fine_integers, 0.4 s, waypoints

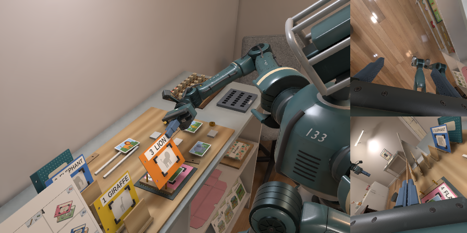R 354 -339 170, 64 75 -18, 54 -61 -58, 1. L 393 339 265, 0 0 -100, 0 -100 0, 110. Base. Camera 633 662 827, -25 -83 -49, -96 28 2
35402,-33940,17025,-19026,-2250,-11663,69,39311,33934,26529,31402,25,0,11000,0,0,0

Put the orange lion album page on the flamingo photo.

34849,-37427,14600,-18534,2360,-7483,0,39312,33908,26503,31407,22,1,11000,0,-2,-1
